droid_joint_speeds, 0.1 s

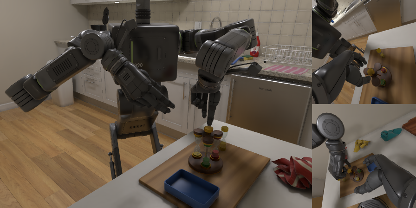R joints 61 44 -42 118 -105 73 -95, 450 -61 254, -19 78 -60, 96 1 -29, 84, tips 15 -3 125, 24 96 125, 6 97 125, -10 40 66, -21 39 59. L joints 103 8 -106 60 124 -115 -149, 467 82 178, 0 0 -100, 93 -37 0, 40, tips 15 -20 124, 24 -74 125, 6 -75 125, -10 -40 66, -22 -39 60. Torso joints 278. Base. Camera 1035 -265 463, -89 28 -35, 30 95 0

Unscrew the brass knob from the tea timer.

[0.00, 0.00, 0.00, 0.00, 0.00, 0.00, 0.00, 0.12, 0.000, 0.000, 0.000, 0.000, 0.000, 0.000, 0.000, 0.000, 0.000, 0.000, 0.000, 0.000, 0.000, 0.000, 0.000, -0.05, -0.02, -0.01, -0.02, -0.10, 0.00, -0.21, 0.60, 0.000, -0.016, 0.000, 0.000, 0.013, -0.001, -0.002, 0.009, 0.005, 0.000, 0.000, 0.000, 0.000, 0.000, 0.000, 0.000, 0.000, 0.000, 0.00]
